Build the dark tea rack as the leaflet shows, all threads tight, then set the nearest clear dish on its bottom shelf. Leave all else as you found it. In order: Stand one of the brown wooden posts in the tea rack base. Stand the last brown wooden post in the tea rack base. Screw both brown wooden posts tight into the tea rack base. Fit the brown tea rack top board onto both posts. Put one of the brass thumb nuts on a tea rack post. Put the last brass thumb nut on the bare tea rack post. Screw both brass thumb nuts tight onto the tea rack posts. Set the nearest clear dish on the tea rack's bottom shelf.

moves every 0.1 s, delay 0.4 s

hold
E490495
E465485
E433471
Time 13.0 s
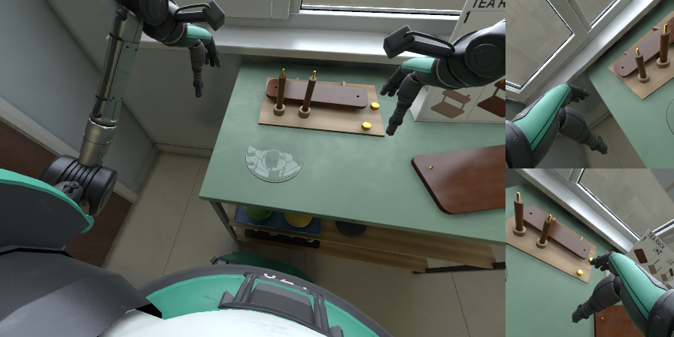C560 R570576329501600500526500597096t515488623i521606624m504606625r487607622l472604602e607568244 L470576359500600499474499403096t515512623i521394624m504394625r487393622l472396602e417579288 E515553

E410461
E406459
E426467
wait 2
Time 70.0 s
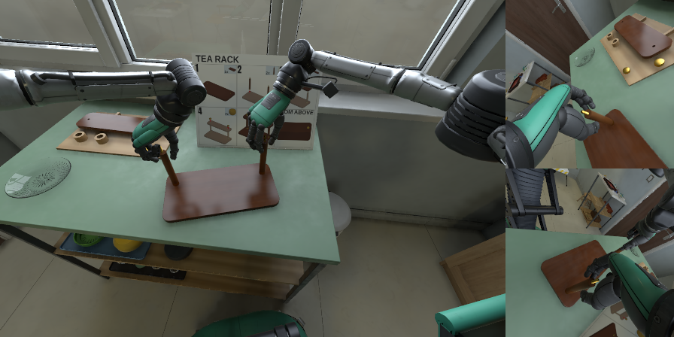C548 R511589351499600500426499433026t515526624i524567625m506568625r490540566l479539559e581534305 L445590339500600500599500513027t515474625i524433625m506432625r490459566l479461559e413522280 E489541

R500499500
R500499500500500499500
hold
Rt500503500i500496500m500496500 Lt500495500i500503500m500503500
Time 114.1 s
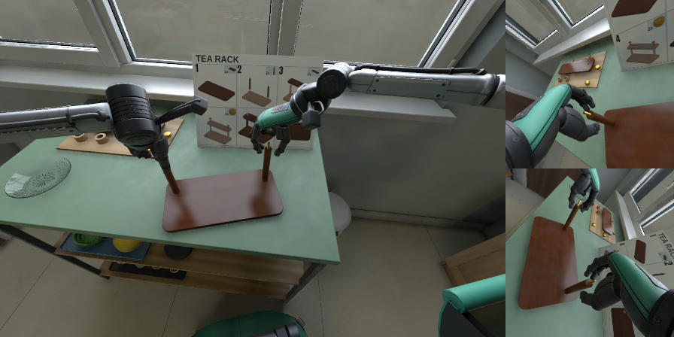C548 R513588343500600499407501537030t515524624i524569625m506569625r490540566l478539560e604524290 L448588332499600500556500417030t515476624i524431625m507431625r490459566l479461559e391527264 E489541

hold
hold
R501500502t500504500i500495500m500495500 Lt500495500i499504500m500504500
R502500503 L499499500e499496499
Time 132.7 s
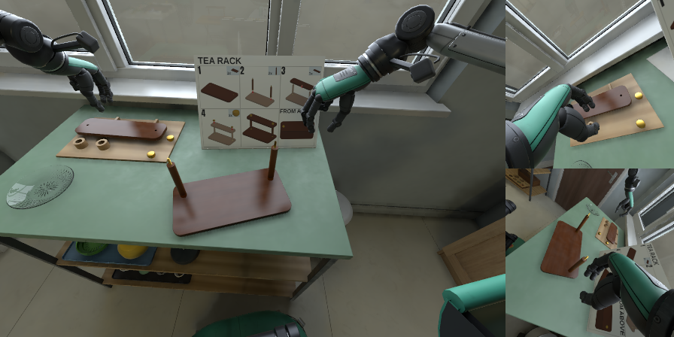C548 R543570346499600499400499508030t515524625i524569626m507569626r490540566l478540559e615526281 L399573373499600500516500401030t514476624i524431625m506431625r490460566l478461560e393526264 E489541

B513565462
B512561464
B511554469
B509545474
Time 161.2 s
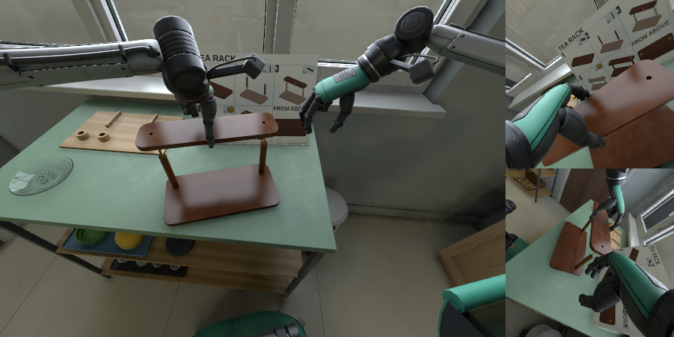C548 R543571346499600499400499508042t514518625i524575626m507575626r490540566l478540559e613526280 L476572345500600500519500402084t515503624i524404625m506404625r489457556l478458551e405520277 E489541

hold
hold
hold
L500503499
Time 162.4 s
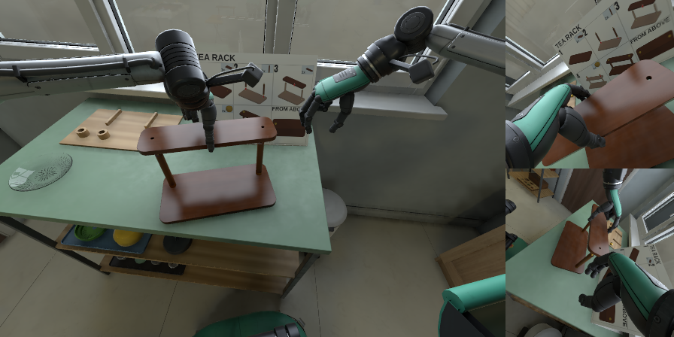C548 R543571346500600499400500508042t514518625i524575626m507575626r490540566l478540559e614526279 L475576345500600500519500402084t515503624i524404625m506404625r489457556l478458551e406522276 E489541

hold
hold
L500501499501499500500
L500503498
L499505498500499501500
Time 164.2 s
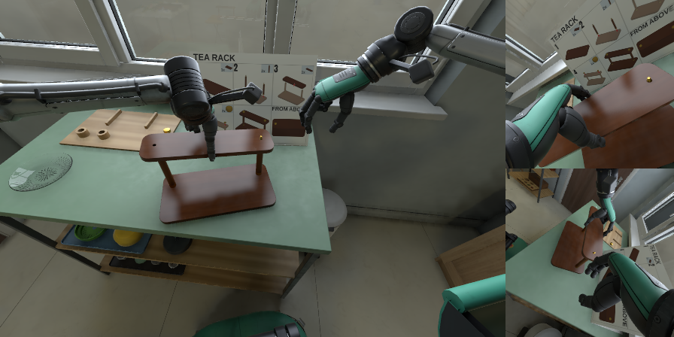C548 R543571346500600499400500508042t514518625i524575626m507575626r490540566l478540559e614526279 L475583345499600501521501402084t515503624i524404625m506404625r489457556l478458551e406525277 E489541

L500503500
hold
L500499499
hold
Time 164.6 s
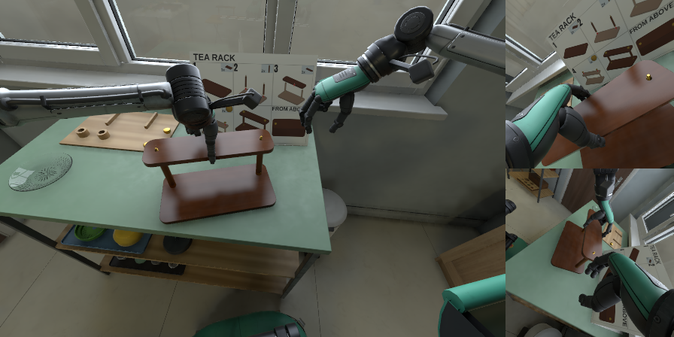C548 R543571346500600499400500508042t514518625i524575626m507575626r490540566l478540559e614526279 L475585345499600501520501402084t515503624i524404625m506403626r489457556l478458551e406526277 E489541

hold
hold
L500499500
hold
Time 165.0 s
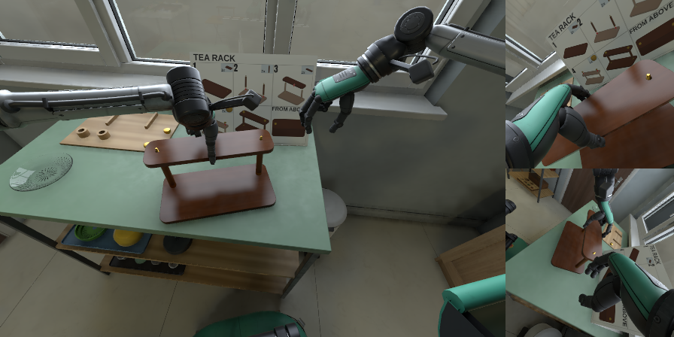C548 R543571346500600499400500508042t514518625i524575626m507575626r490540566l478540559e614526280 L475585345499600501520501402084t515503624i524404625m506403626r489457556l478458551e406527277 E489541

L500500500t502479501i499511501m499510500
Lt500496500i500502500m500502500
R498500501500501500500 Lt500501500i500499500m500499500
R492500503500503500500 Lt500501500i500499500m500498500
R482500506500506500500 L500497499t500501500i500498500m500498500
R468499510500509500500 L500491499t500502500i500498500m500498500
R457499514500513500500 L497482500t500506499i500496500m500493500r500502502l500501502
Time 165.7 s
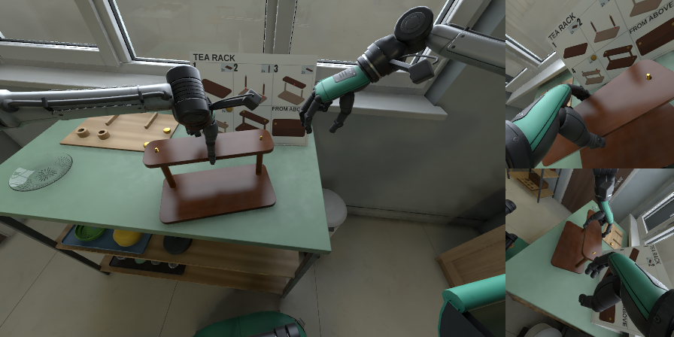C548 R543571346500600499400500508042t514518625i524575626m507575626r490540566l478540559e614526280 L475585345499600501520501402085t515503624i524403625m506403626r489457556l478458551e406527277 E489541

R449500518501516500500 L490472500500501500500t500507499i500496500r500501504l500501503
R446500519501517500500e471489527 L478470500500503500500i500495499r500502507l501502506
R444500519501517500500e466484527 L461479501500505500500l501501503
R444499519501517500500 L448491501499506500500r500500504
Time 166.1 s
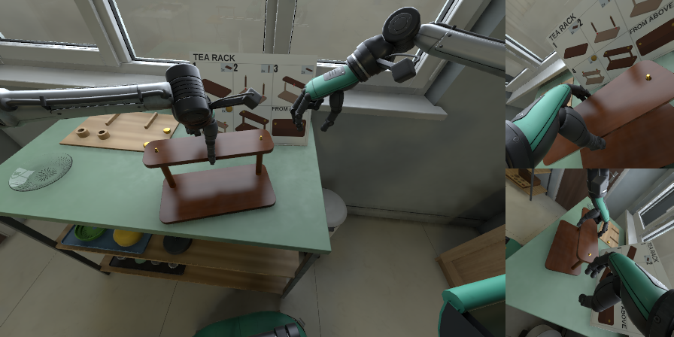C548 R536571349500600499401500516042t514518625i524575626m507575626r490540566l478540559e611525283 L475584345499600501521501402091t515506624i524400625m506400626r489457556l478458551e406526277 E489541

R443499519501517500500 L442497501499507500500r500500502l500500502
R444500519501517501500 L442498501500507500500r500500502
R445500519501518501500e450486519 L442498502500507500500r500500502e473503467
R446500519501518500500 L442497502500507500500r500500502l501500501e477503468
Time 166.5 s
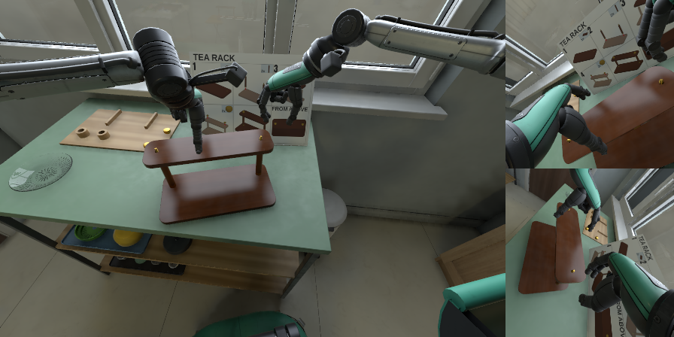C548 R515571357500600499407501538042t514518625i524575626m507575626r490540566l478540559e599521294 L466574345499600501517501401096t515513623i524395624m506394626r490459562l478460556e399523272 E489541

R445499520501517500500 L442497502500506500500l501500501e480505469
R444499520502517500500 L442497501500506500500r500501501e484504472
R444499519502518500500 L442498501500507500500l500501501e487502474
R446500518501517500500 L444497501500507500500
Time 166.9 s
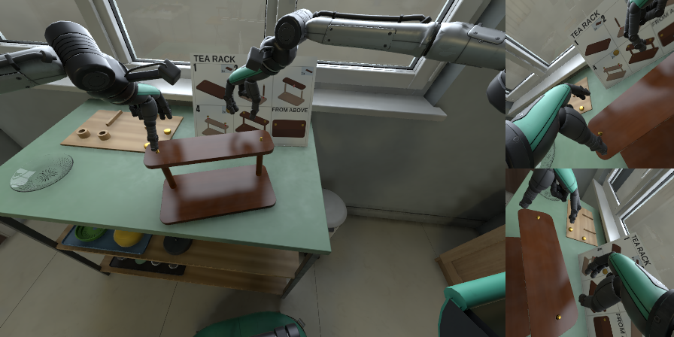C548 R493572365500600499419501558042t514518625i524575626m507575626r490540566l478540559e581516304 L443573346499600500507500400096t514513623i524394624m506394626r490459565l478460558e386525258 E489541

R450500518501516500500 L448497502500506500500
R457500515501514501500 L456498502500505500500
R469499511501510501500 L468499501500504500500
R482500506501506500500 L481498500
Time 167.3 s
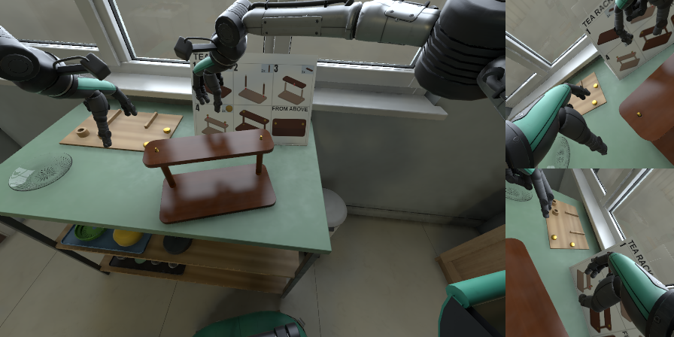C548 R471571373500600499435501576042t514518625i524575626m507575626r490540566l478540559e556513308 L420572346500600500497500400096t515513623i524394624m506394626r490460566l479460559e379526246 E489541

hold
R499500501501501500500
R501499501
hold
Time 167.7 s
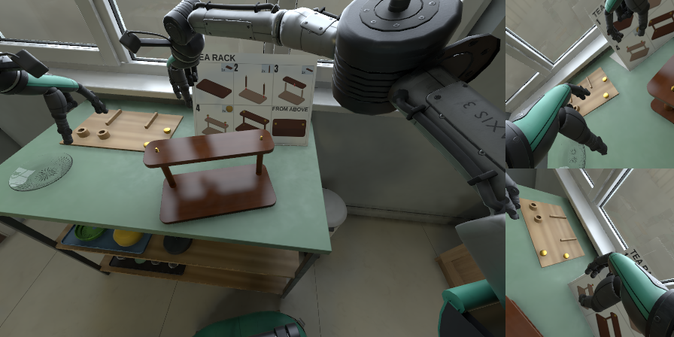C548 R454571379500600499451501587042t514518625i524575626m507575626r490540566l478540559e533518306 L402571347501600500490500401096t515513623i524394624m506394626r490460566l478461559e377528241 E489541

L500500500
hold
hold
R500500501
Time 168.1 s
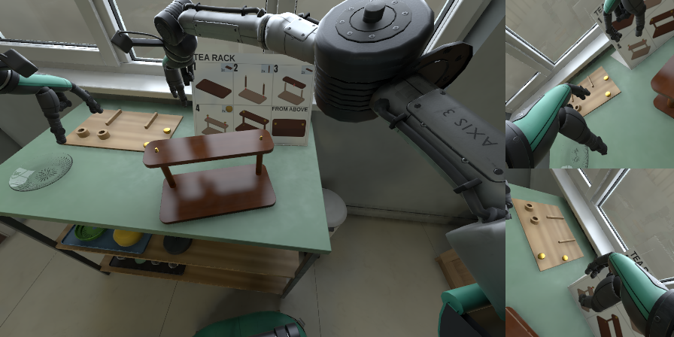C548 R452571380500600500453500588042t514518625i524575626m507575626r490540566l478540559e529519305 L399571347500600500489500401096t515513623i524394624m506394626r490460566l478461559e377528241 E489541

hold
R500500500
hold
hold
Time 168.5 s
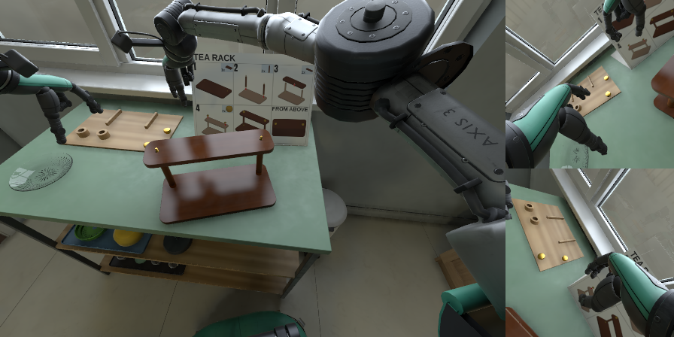C548 R452571380500600500453500588042t514518625i524575626m507575626r490540566l478540559e529519305 L399571347500600500489500401096t515513623i524394624m506394626r490460566l478461559e377528241 E489541

B501504498
B503513493
B506525487
B509536481
B512545476
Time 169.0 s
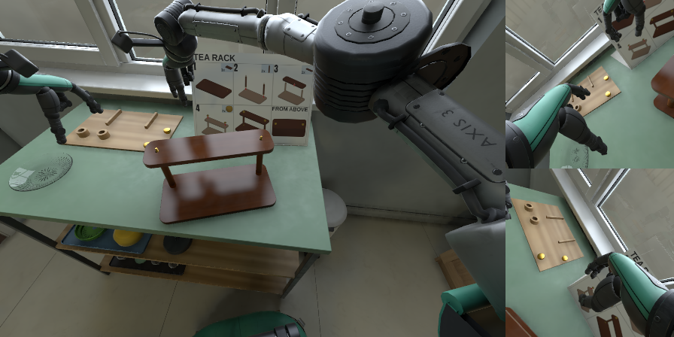C548 R452571380500600500453500588042t514518625i524575626m507575626r490540566l478540559e529519305 L399571347500600500489500401096t515513623i524394624m506394626r490460566l478461559e377528241 E489541

B514553471
B516560468
B518565465
B519567464
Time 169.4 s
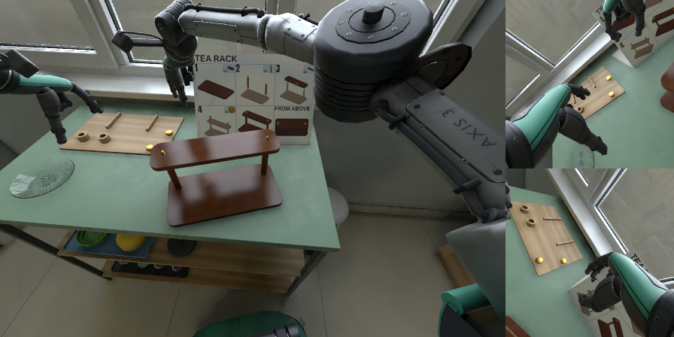C548 R451571380500600500453500588042t514518625i524575626m507575626r490540566l478540559e530519305 L399571347500600500489500401096t515513623i524394624m506394626r490460566l478461559e378528240 E489541

B518568464
B518567465
B517563466
B516557469
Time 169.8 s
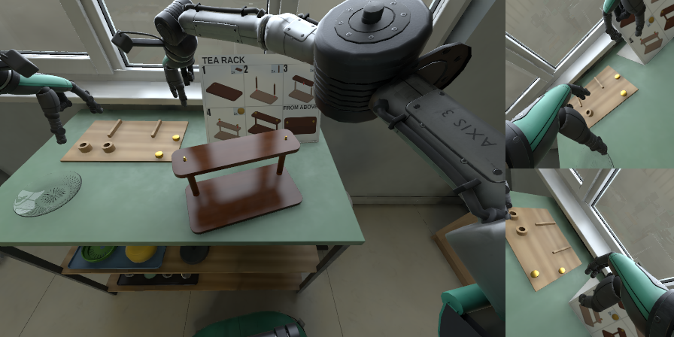C548 R451571380500600500453500588042t514518625i524575626m507575626r490540566l478540559e528519305 L399571347500600500489500401096t515513623i524394624m506394626r490460566l478461559e376528241 E489541

B513550473
B511541478
B507531484
B505519490
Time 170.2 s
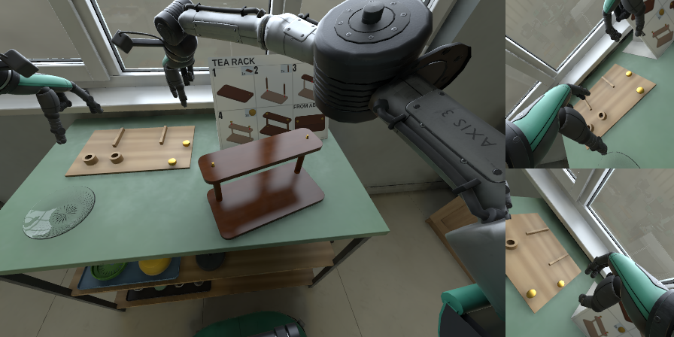C548 R452571380500600500453500588042t514518625i524575626m507575626r490540566l478540559e531519305 L400571347500600500489500401096t515513623i524394624m506394626r490460566l478461559e380528240 E489541

hold
hold
hold
hold
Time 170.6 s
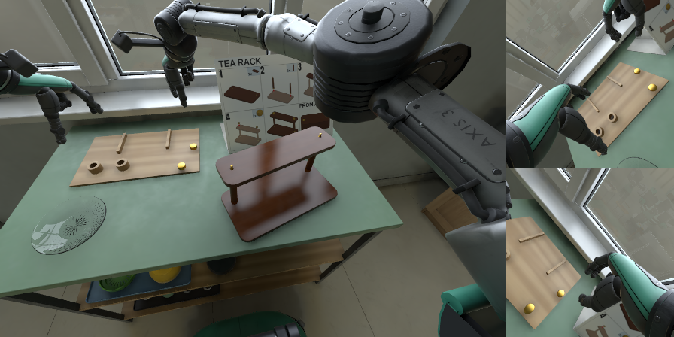C548 R452572380500600500453500588042t514518625i524575626m507575626r490540566l478540559e530519305 L400572347501600500489500401096t515513623i524394624m506394626r490460566l478461559e379528240 E489541

hold
hold
hold
hold
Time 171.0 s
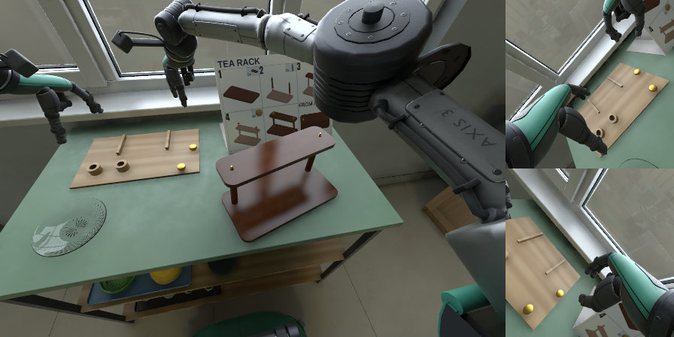C548 R451571380500600500453500588042t514518625i524575626m507575626r490540566l478540559e528519305 L399571347500600500489500401096t515513623i524394624m506394626r490460566l478461559e376528241 E489541

hold
hold
R500501500 Lt501499501i500502501
R500506499 Lt500494502i500511502m500506500
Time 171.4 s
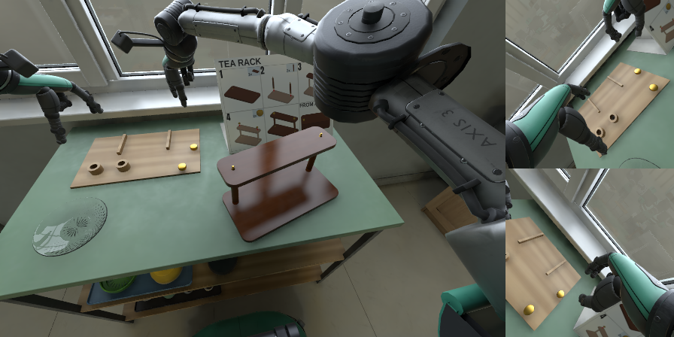C548 R452571380500600500453500588042t514518625i524575626m507575626r490540566l478540559e529519305 L399571347500600500489500401096t515513623i524394624m506394626r490460566l478461559e377528241 E489541

R500514499e502511503 Lt500488501i500516501m500511499
R501527499e504521505 Lt500489501m500511499
R501539498e505528505 Lt500489500i500509500m500511500
R501549498e504535504 Lt500489500i500510500m500512500
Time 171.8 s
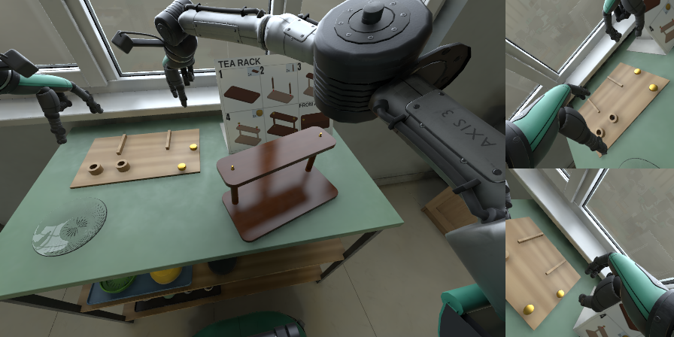C548 R452572380500600500453500588042t514518625i524575626m507575626r490540566l478540559e529519305 L399571347500600500489500401096t515512623i524395624m506394626r490460566l478461559e377528241 E489541

R500553497e501538501 Lt500488500i500512500m500512500
R500552497e499538498 Lt500489500i500511500m500512500
R500545498e497533496 Lt500490500i500505500m500506500
R501533498e497523497 Lt500497500i500503500m500505500
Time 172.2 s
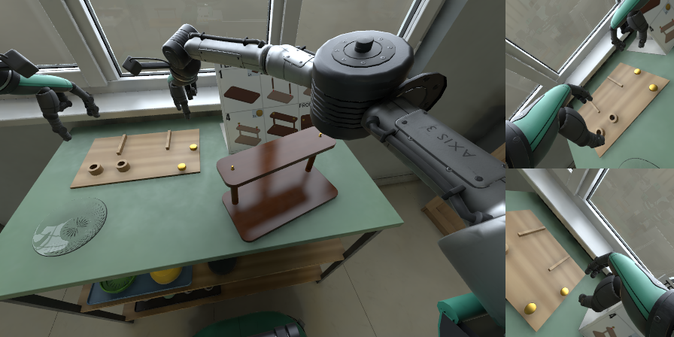C548 R452581380500600500453500588042t514518625i524575626m507575626r490540566l478540559e530526306 L399571347500600500489500401076t515500624i524411625m506407625r490460566l478461559e377528241 E489541

R501520499 Lt500497500m500504500
R500508500 Lt500501500m501500500
R500505499 Lt500493499i499504499m500503499r500500499
Lt500498500i499500500m500501500
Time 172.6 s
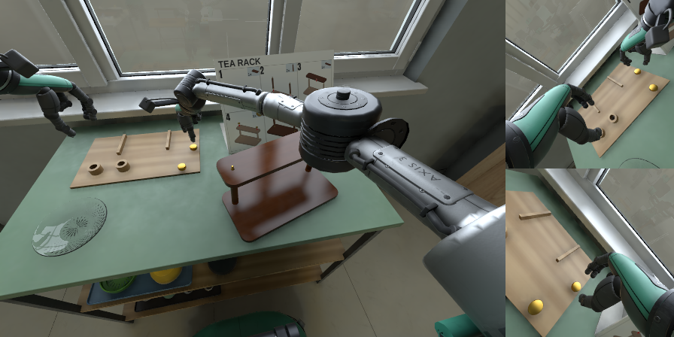C548 R452604379500600500453500588042t514518625i524575626m507575626r490540566l478540559e530541306 L399571347500600500489500401048t515485625i524424626m506421625r490460566l478461559e377528241 E489541

Lt500495500i500502500m500503500
Lt500501500i500498500m500500501
hold
Lr500500501
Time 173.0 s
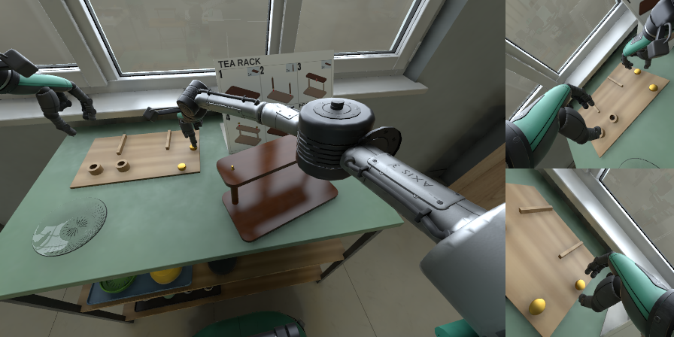C548 R452608379500600500453500588042t514518625i524575626m507575626r490540566l478540559e529544305 L399571347500600500489500401042t515482624i524426625m506424625r490460566l478461559e377528241 E489541

hold
R500500500
R500505502
R499510504
R499516504
R499520504
R500518502
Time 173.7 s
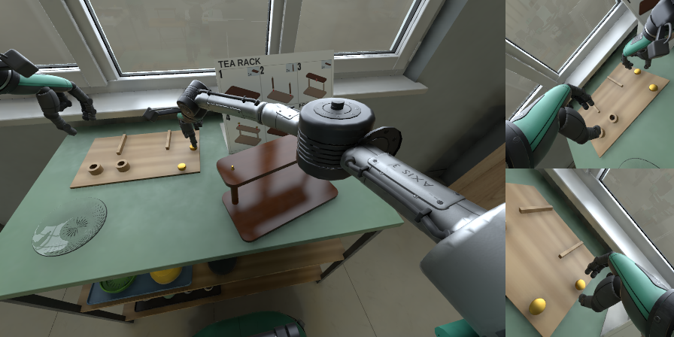C548 R452608379500600500453500588042t514518625i524575626m507575626r490540566l478540559e529544305 L399571347500600500489500401042t515482624i523425625m506425626r490460566l478461559e377528241 E489541

R500513501
R500508501
R500506500
hold
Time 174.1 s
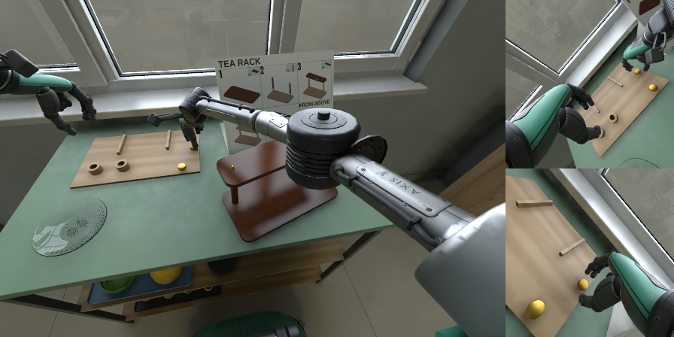C548 R452614380500600500453500588042t514518625i524575626m507575626r490540566l478540559e524548302 L399571347500600500489500401042t515482624i523425625m506425626r490460566l478461559e377528241 E489541

hold
Rt501500500
hold
Rt501505500i500496500m500497500
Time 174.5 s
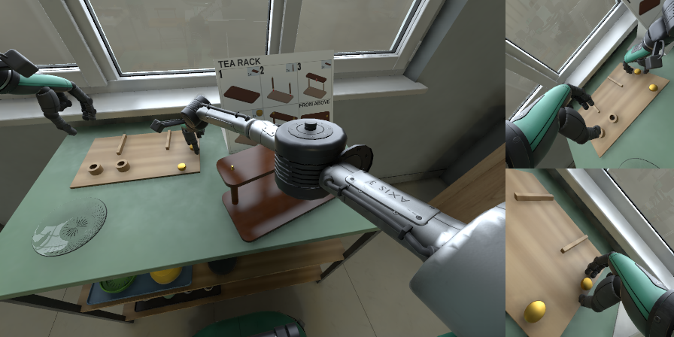C548 R451617381500600500453500588042t514518625i524575626m507575626r490540566l478540559e521550300 L399571347500600500489500401042t515482624i523425625m506425626r490460566l478461559e377528241 E489541

R500501499t501510500i500490500m500491500
R499500498t500512500i500488500m500488500
R499500499500501500500t500511500i500493500m500494500
Rt500505500i500496500m500495500
Rt500502499i499497499m500498499
Rt501507497i499494498m499495498r500500498l501500499
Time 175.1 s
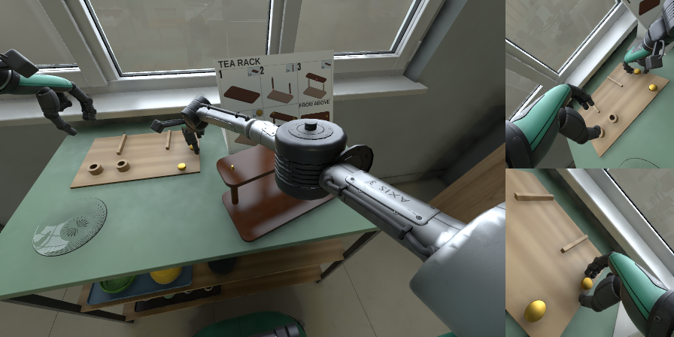C548 R451617381500600500453500588036t515520625i524571626m507572626r490540566l478540559e521550301 L399571347500600500489500401042t515482624i523425625m506425626r490460566l478461559e377528241 E489541

Rt501512496i499493498m499494497r500500497l501500497
Rt502513496
Rt501512497i499494498m500494498r500500497
Rt501512497r500500497l500500498
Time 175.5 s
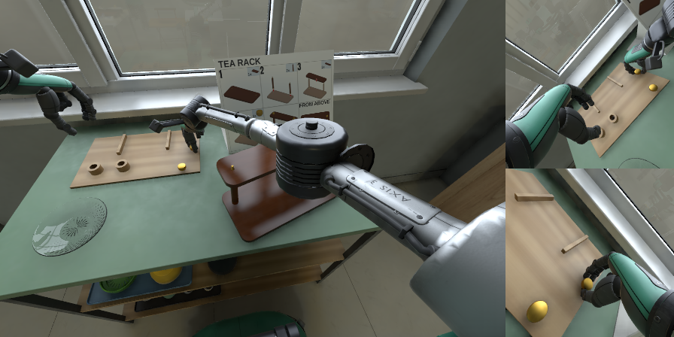C548 R451617380500600500453500588021t515528625i524564626m507565626r490540566l478540559e521549301 L399571347500600500489500401042t515482624i523425625m506425626r490460566l478461559e377528241 E489541

Ri499493498l500500498
R500499500r500500497l500500498
R500493500r500500497l500501498
R500485500
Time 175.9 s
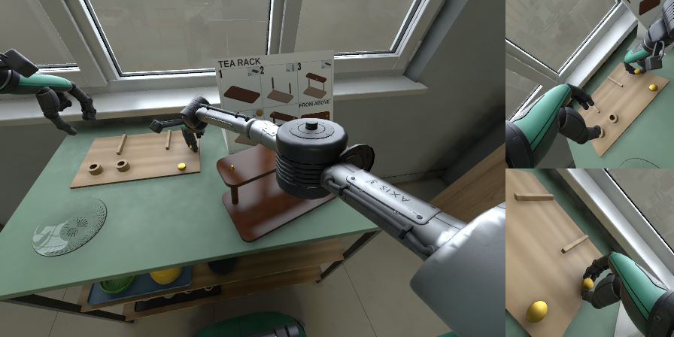C548 R451618380500600500453500588018t515530623i524562625m506563625r491540563l479540557e521550300 L399571347500600500489500401042t515482624i523425625m506425626r490460566l478461559e377528241 E489541

R502471500r499501498l500501498
R503459498
R506449497
R509445495r500501499l500501498e526471513 L501500500
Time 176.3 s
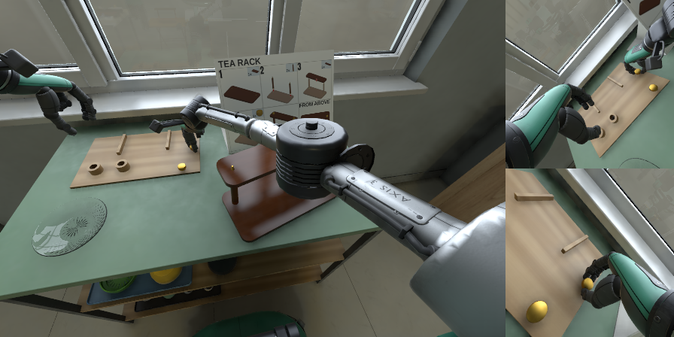C548 R451617380500600500453500588017t515530624i524562625m506563625r491540559l479540554e522549301 L399571347500600500489500401042t515482624i523425625m506425626r490460566l478461559e377528241 E489541

R513444493e529470512 L505501500
R518447491e532472510 L512504501
R528456486r500501499e541478509 L524509503
R537464482e550481506 L534513506
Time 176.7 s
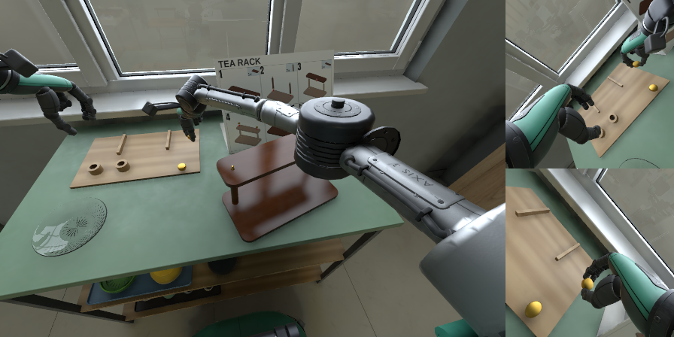C548 R452602380500600501453500588017t515530624i524562625m506563625r490541558l478541552e530543306 L399571347500600500489500401042t515482624i523425625m506425626r490460566l478461559e377528241 E489541

R546476479 L543516507
R550485477 L548518508
R552492475 L550518508
R551494475 L549519508e514502525
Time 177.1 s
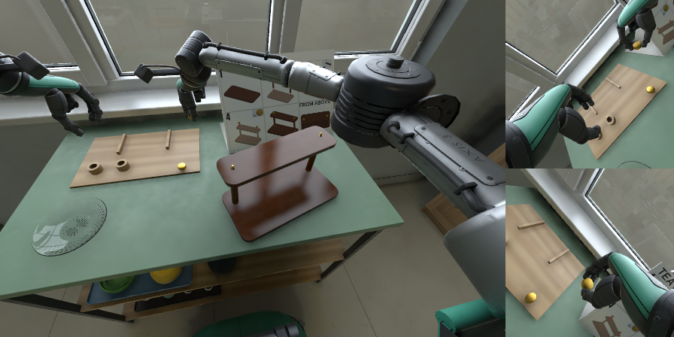C548 R460581376500600501453499589017t515530624i524562625m506563625r490542557l478542551e544531310 L404573348500600500490500401042t515482624i523425625m506425626r490460566l478461559e378528242 E489541

R551495475 L548519508e516502526
R551494475 L547521508e518504527
R548495476 L541530506500501500500e517510524
R543496479 L532538505e515514519
